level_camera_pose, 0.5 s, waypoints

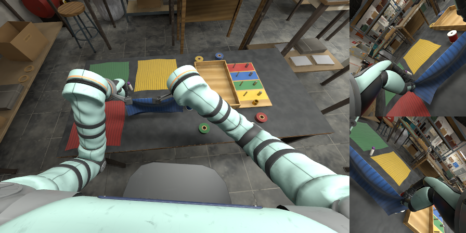R 9 406 287, 0 100 0, -4 0 100, 0, tips 14 34 103, 18 45 105, 7 44 105. L -189 403 282, 0 100 2, 3 2 -100, 0, tips 14 -32 104, 18 -42 105, 4 -36 103. Base. Camera 583, -1 90 45, 100 1 0
R502602322500600500496500600000t500500500i500500500m500500500 L453601321500600502503502400000t500500500i500500500m500500500 B500500500

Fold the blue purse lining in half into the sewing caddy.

R502598322500600500497500600000t503529483i498478488m497489494 L452598320500600500503500400000t504467481i496524486m501508495
